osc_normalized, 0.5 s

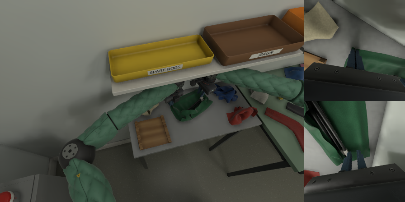R 836 -160 36, 3 0 -100, 96 27 3, 16. L 822 26 13, 0 1 -100, 29 -96 0, 2. Base. Camera 417 211 748, 52 -9 -85, -21 -98 -3

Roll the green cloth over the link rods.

[0.031, 0.004, 0.056, -0.001, -0.118, -0.031, 0.64, 0.000, 0.000, 0.000, 0.000, 0.000, 0.000, 1.00, 0.000, 0.000, 0.000]
